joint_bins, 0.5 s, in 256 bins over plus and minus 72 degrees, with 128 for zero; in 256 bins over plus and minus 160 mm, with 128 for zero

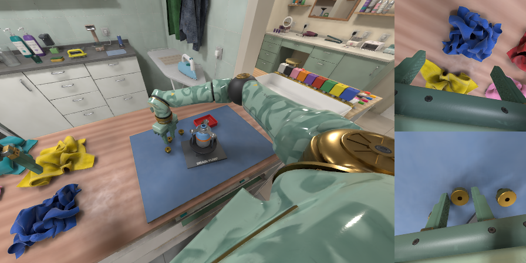R joints 88 36 -97 83 -123 92 1, 540 -215 38, 0 -1 -100, 33 -94 0, 37. L joints 107 41 -95 91 134 -112 86, 525 222 206, 0 0 -100, 0 100 0, 110. Torso joints 331. Base. Head -40 46. Camera 131 -51 519, 54 -44 -72, -64 -77 0

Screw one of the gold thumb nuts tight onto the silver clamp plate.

128 128 128 128 128 128 128 1 128 128 128 128 128 128 128 255 128 128 128 128 128 128
